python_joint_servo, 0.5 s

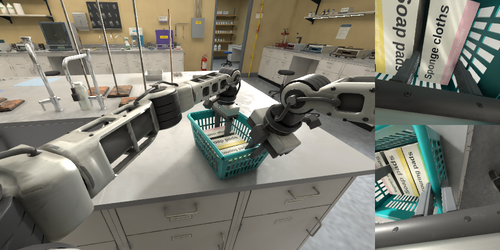R joints 111 0 -111 75 -68 55 -79, 498 115 1041, 20 32 -93, -49 -78 -38, 14. L joints 88 18 -79 29 -100 94 -22, 625 264 988, 0 0 -100, 54 84 0, 61. Torso joints 436. Camera 112 54 1333, 69 51 -51, 60 -80 0
right.servo_j([1.937, 0.008, -1.933, 1.304, -1.187, 0.965, -1.376])
right.gripper.move(0.014)
left.servo_j([1.535, 0.320, -1.373, 0.508, -1.747, 1.633, -0.385])
left.gripper.move(0.061)
torso.move(0.436)

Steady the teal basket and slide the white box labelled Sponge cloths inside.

right.servo_j([1.935, 0.008, -1.932, 1.298, -1.185, 0.968, -1.382])
right.gripper.move(0.010)
left.servo_j([1.608, 0.352, -1.366, 0.575, -1.736, 1.720, -0.350])
